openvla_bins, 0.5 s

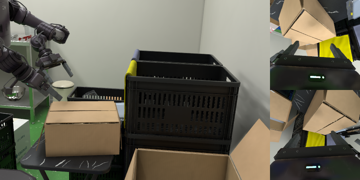R -330 21 1207, 56 59 58, -65 -13 75, 110. L -356 -59 1465, 57 81 -14, 63 -31 71, 110. Camera 1360, 4 -96 -29

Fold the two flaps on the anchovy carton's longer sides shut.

done
